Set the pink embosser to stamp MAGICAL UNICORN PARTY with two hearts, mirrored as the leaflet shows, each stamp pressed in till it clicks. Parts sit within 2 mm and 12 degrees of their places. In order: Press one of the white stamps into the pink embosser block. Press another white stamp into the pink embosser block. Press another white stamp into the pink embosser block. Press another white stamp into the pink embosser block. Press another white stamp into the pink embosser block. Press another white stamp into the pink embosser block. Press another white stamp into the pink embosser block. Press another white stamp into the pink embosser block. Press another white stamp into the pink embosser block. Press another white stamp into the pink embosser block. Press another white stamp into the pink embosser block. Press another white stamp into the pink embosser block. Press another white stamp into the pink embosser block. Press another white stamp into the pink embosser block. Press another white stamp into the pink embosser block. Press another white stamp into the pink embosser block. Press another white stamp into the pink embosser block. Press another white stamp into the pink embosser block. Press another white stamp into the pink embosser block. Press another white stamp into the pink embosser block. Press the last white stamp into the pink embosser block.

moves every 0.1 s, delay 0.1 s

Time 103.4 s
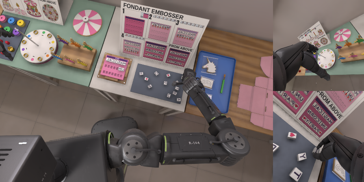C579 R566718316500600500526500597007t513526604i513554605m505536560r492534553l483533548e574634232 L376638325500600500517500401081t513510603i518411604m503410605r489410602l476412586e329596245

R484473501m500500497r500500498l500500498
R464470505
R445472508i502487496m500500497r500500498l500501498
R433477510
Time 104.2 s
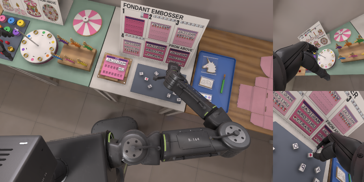C579 R539704320501600500526500597007t512526604i513554605m505537554r492534549l482534544e574632240 L376638325500600500517500401081t513510603i518411604m503410605r489410602l476412586e329597245

R425496510e481497574
R426497510r499501499l500501500e473493578
R426499510e464494579
R426501510e455495578
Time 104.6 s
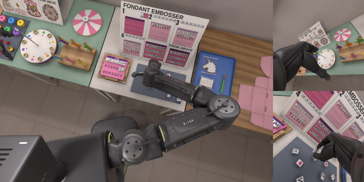C579 R514703324501600500526500597007t512526604i513554605m505538553r492535548l482535543e568631263 L376638325500600500517500401081t513510603i518411604m503410605r489410602l476412586e329597245

R426503510e447498574
R426505510e441500568
R429508509e434496562
R434511509e433493553
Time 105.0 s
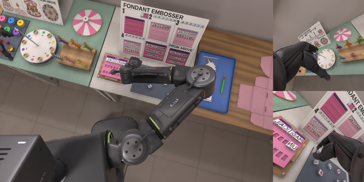C579 R487705328501600500526500597007t512526604i513554605m505538553r491535547l482535543e546630293 L376638325500600500517500401081t513510603i518411604m503410605r489410602l476412586e329596245

R447513507e439491541
R464516504e455497526
R480515502e473502514
R492512500e485504507
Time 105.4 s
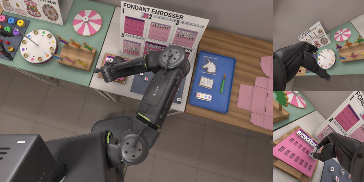C579 R471709330501600500526500597007t512526604i513554605m505538553r491535547l482535543e531628303 L376638325500600500517500401081t513510603i518411604m503410605r489410602l476412586e329596245

R498507499
hold
hold
hold
